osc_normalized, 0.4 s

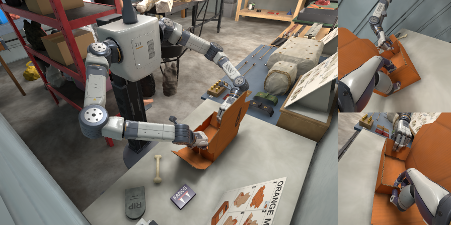R 528 -120 824, -14 9 -99, 39 92 3, 0, tips 16 37 106, 20 52 107, 7 45 62, -11 42 55, -22 42 51. L 546 105 834, 3 -30 -95, 1 95 -30, 21, tips 15 -27 123, 23 -63 124, 6 -63 123, -10 -42 60, -21 -39 57. Base. Camera 838 -639 1555, -51 56 -65, 77 64 -5

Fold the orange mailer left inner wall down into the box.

[0.000, 0.000, 0.000, 0.000, 0.000, 0.000, 1.00, 0.000, 0.000, 0.000, 0.000, 0.000, 0.000, 0.000, 0.000, 0.000, 0.000, 0.000, 0.000, 0.000, 0.000, 0.000, 0.001, 0.022, 0.015, -0.015, -0.002, 0.001, 0.97, 0.006, -0.042, -0.018, -0.003, 0.033, -0.008, -0.002, 0.031, -0.004, 0.003, -0.010, -0.017, 0.001, -0.003, -0.010, 0.000, 0.000, 0.000]
